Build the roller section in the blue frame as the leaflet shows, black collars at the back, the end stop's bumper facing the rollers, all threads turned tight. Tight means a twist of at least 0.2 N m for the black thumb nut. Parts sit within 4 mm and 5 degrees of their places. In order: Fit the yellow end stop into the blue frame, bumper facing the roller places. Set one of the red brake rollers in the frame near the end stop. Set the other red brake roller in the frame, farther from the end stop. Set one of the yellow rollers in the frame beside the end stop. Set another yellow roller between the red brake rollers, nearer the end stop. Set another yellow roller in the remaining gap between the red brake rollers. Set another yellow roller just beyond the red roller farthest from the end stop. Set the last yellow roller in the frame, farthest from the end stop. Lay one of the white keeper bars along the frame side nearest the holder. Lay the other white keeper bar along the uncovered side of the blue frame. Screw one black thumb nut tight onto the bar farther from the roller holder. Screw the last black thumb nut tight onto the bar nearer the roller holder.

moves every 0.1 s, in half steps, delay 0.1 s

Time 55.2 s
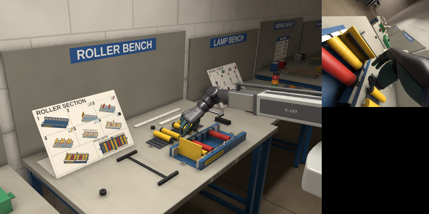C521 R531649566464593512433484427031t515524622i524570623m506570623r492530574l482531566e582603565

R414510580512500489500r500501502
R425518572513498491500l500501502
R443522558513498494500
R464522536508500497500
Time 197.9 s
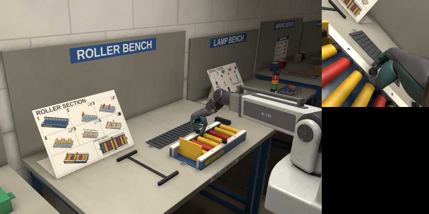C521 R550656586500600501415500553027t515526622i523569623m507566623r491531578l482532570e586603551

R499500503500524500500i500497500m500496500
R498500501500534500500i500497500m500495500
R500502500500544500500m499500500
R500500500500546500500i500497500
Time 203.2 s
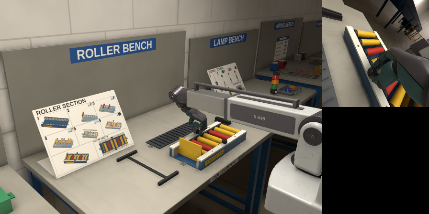C521 R551656584501600500599499486013t508531620i523561623m506557621r492529564l483531556e539604565

Rt508521492i498488496m500493496
Rt505507498i498496499m500498499r500500499
Rt502499500i499501500m500501500r499500500
Rt503499500i500501500r499500500
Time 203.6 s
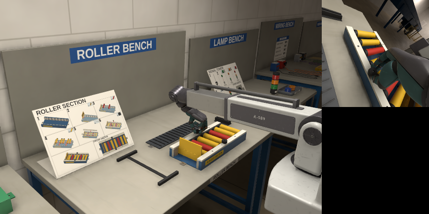C521 R551655585501600500599499485014t505531620i523562623m506558621r492529564l483531556e539604566

Rt503499500i500501500m500501500r500500499
Ri500501500r501500500
Rt504498500i500503500m500502500
Rt507495501i500507500m500507500r500500503l500499504
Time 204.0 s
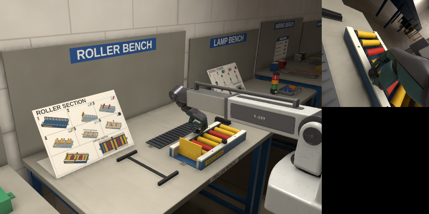C521 R551655585501600501599499485019t505528620i523563623m506560621r493529564l483531556e539604566

Rt510492501i500510500m501514500r499501506l499500505
Rt509493501m501515500l499501510
Rt504497501m501508501r499500503l500501508
Rt501500501m500501501r499501503l500501503
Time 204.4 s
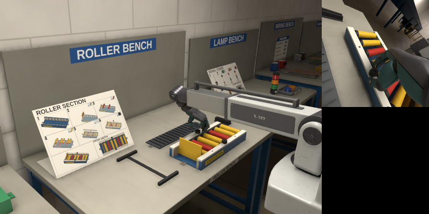C521 R551655586500600500599500485039t515520621i523573623m506575622r492530570l482531564e539604567

Rt499502501i501500500r499501503l500501502
Rr500501503l501501502
Rr500501503l501501503
Rr500501503
Rl500501502
Rr500500502l500500502
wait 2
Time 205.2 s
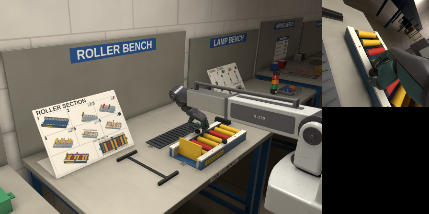C521 R551655586500600500599500485037t515522622i524574623m506574623r491531578l482532569e539604567

Rl501500501
R500500500
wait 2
R498500501500488500500
R498498501500472500500
R498498501500456500500
R498500501500446500500
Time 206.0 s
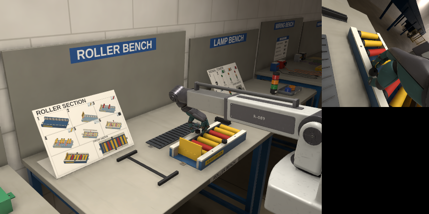C521 R551655586500600500600500496037t515522622i524574623m506574623r492531578l482532570e539603564

R500500500500440500500
R501500502502440499500
R500500500502440499500
R500500500500442500500
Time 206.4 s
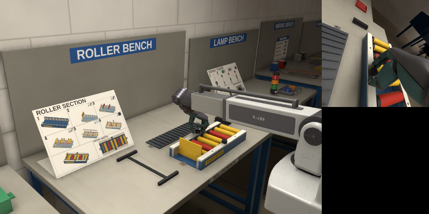C521 R551655586501600500592500539037t515522622i524574623m506574623r492531578l482532570e543603553

R500500500501440502500
R499500503501440502500
R499500503500442500500
R500500500500444500500
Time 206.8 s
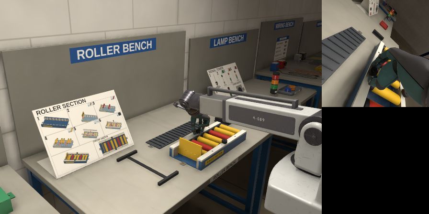C521 R551655586501600500566500576037t515522622i524574623m506574623r492531578l482532570e552603543

R500500500501452502500
R501500502501464502500
R501500502501482502500
hold
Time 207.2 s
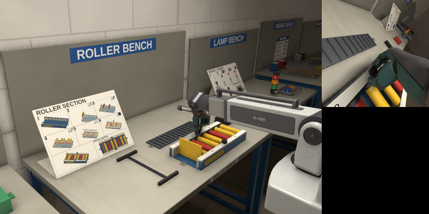C521 R551655586501600500534499594037t515522622i524574623m506574623r492531578l482532570e560603539

R498500501500500500500
hold
Rt500502500m500499500
R501502502t500505500i500496500m500496500
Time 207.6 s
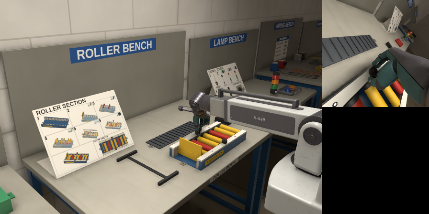C521 R551655586501600501532499595037t515522622i524574623m506574623r492531578l482532570e561603538

Rt500505500m500496500
R499502503t500505500m500496500
R499500503t500505500i500497500m500496500
Ri500497500m500496500
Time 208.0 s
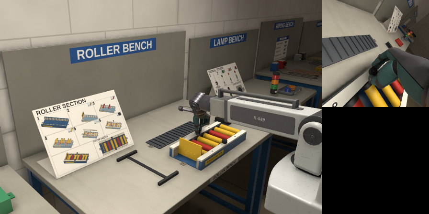C521 R551656586501600501532499595028t515527622i524570623m506569623r492531578l482532570e561603539

Rt500499499i500497500m500496500
Rt500499499i500497500m500496500
Ri500497500m500496500
Ri500497500m500496500
Ri500496500m500496500
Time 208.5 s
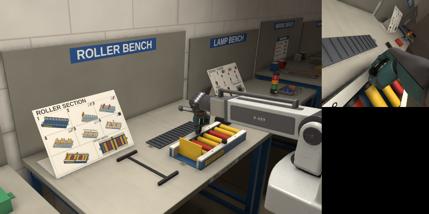C521 R551655586501600501532499595023t515526622i524566623m506564623r492531578l482532570e561603539

Rm500501500
Ri500496500m500501500
Rt501507499i499498500m500496499
Rt502517495i498492498m500490496r500499496l501500498
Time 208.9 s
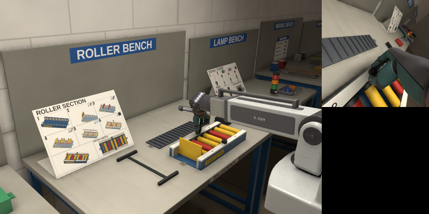C521 R551655586501600501532499595022t515526622i524563623m506563623r492531578l482532570e561603539

Rt503525491i498488496m499486494l501499496
Rt503523492m499488495r500499496l502499496
Rt503523492i498487497m499487495r500499496l502499496
R499500503r500499496l502500496
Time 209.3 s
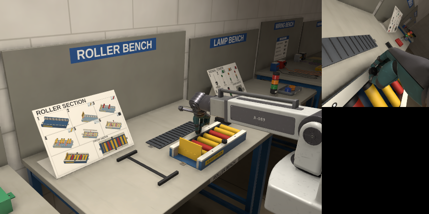C521 R551656586501600501532499595018t514529621i524562622m506561623r492530575l483531566e561603539

R499502503500504500500t503523491r500499496l501499496
R499502503500508500500r500499496l501499496
R498502501500510500500t504525490r500499496l500499496
R500502500500514500500t505528488i497486496m499486493r500499496
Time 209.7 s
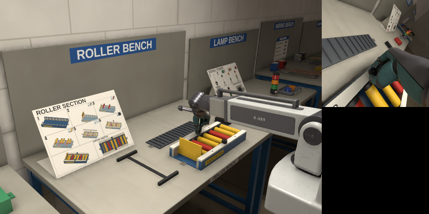C521 R551656586501600501536499593017t513528622i524561623m506560623r492529570l484530561e560603539

R501502502500520500500t505525490i498488497m499487494r500499496
R501502502498526501500t506528488i497486496m499485493r500500496l500501499
R501502502498534501500t508531486i497485495m500484492r500500496
R501502502500544500500t509533485i497485495m500482491l500501499
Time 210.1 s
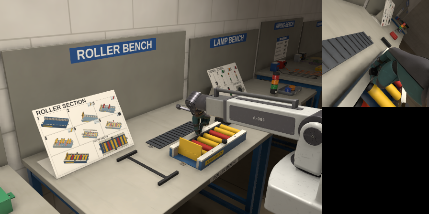C521 R551656586500600501551500586017t511529621i524560622m505561623r492528567l483530558e557603540

R503500501499548498500t511533485r500500497
R502500499499550498500
R500502500500550500500t515533484m494480490
R500500500500548500500
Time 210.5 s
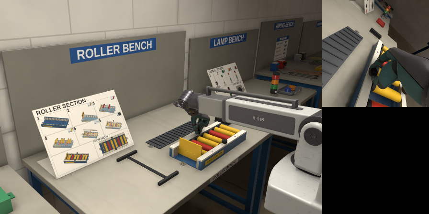C521 R551655586500600501578499563016t506530621i524559622m511562623r492528564l483531557e549603546

R502500499497540499500t519533484i497487496m494478489
R503502498497530499500t519533484m494476488
R505502497500518500500
Rm500480490
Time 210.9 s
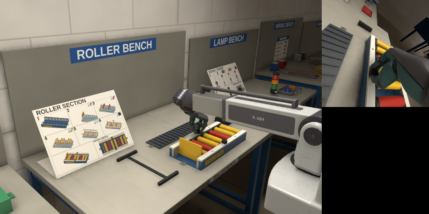C521 R551656586500600501591499541014t508530621i525558622m504561623r492528564l483531557e544603552

R503500498
Rt519533484m502482491
hold
R504500499497508499500
R504500499498518501500t519533483i496487495m501481490
R504500499500526500500
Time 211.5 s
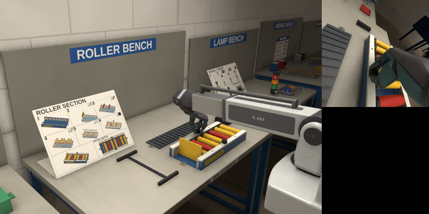C521 R551655586501600501592499539015t510530621i525558622m505561623r492528564l483531557e543603553

R504500499500528500500i495486495m499479489
R501502504500524500500m495478488
R501502504500520500500
R500500507500512500500t517534483i497482494m501486493
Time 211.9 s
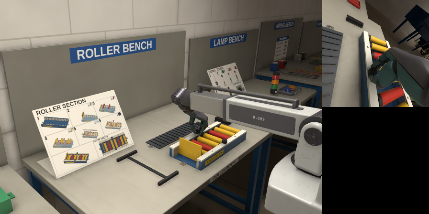C521 R551655585500600500598499522015t512529621i523561623m505558622r492528564l483531557e541604556

Ri497480493m502491495
hold
Rm499488493
Rt513526489i498485495m499491495
Rt505509498i499495499m500497499r500500499
Rt500499500i500501500m501500500r499500500
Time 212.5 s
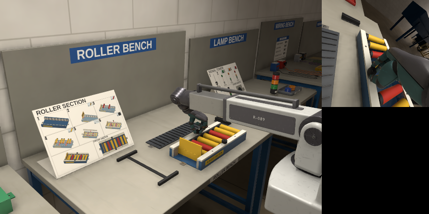C521 R551655584501600500599499517014t513530621i523562623m506556621r492528564l483531557e541604557

Rm501501500r499500500
R499502510t501500500i499501500r500500499
Rt502500500i499501500m500501500r501500500
Rt502498500i500503500m500504500
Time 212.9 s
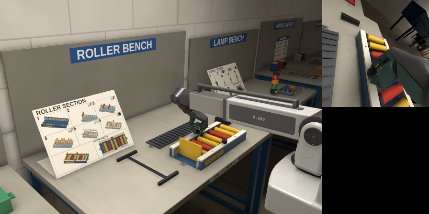C521 R551655585501600500599499516018t511527622i524564623m506557621r492528565l483531557e541604558

Rt503495500i500507500m500511501r500500503l500500503
Rt504493500i500510500m501517501r499499505l500500505
Rt504491499i500511500m500519500r499502509l499501510
Rt502495500i500507500m500510500r499502507l500500506
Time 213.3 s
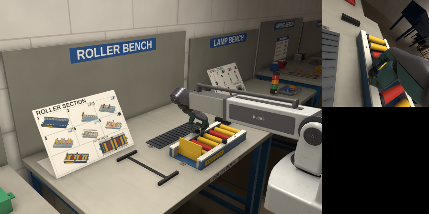C521 R551656586501600501599499516035t514521622i523572623m507571622r492528569l483531560e541604558

Rt500498500i500502500m500503500r500501504
Rt499501501m500498501r500501503l500500504
Rr500501503
Rt500501500
Rr499501502l500501502
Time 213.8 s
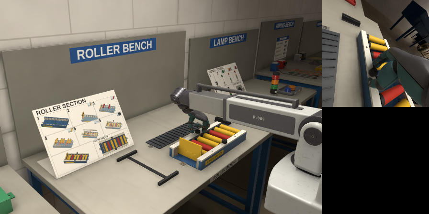C521 R551656586501600501599499516043t515519622i523576623m506576623r492531577l482531568e541604558

R500498500l500501502
R500488500
R500476500l500501502
R500454500501502502500
R503430498505502504500
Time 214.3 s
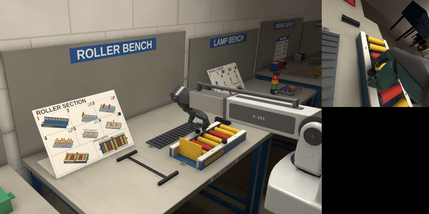C521 R551653585500600501599499517042t515519622i523576623m506576623r491531578l482532570e541601558

R509412489512500507500
R514398478517500510500
R519394471518500512500
R523400466519500511500
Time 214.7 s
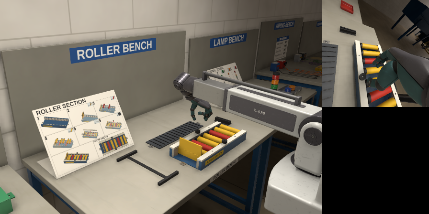C521 R552637584496600507599503516042t515519622i523576623m506576623r491531579l482532570e545585552

R529424457521500513500
R533450449519500511500
R536478442516500509500
R536502442512500507500
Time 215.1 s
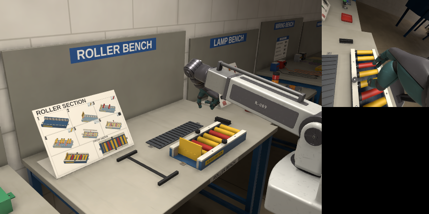C521 R559617574486596523598510517042t515519622i523576623m506576623r491531579l482532570e556571536

R527512458508500504500
R516512477
R507508493
R501504502500500500500
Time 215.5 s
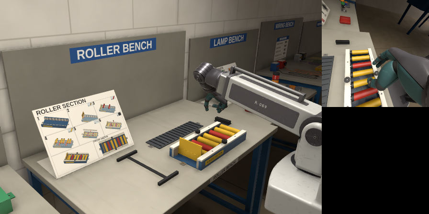C521 R564618564482594529598513518042t515519622i523576623m506576623r491531579l482532570e564573523

hold
R499500503
hold
hold
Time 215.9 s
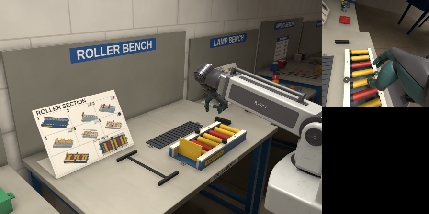C521 R565618564482594530598513518042t515519622i523576623m506576623r491531579l482532570e564574523

hold
hold
hold
hold
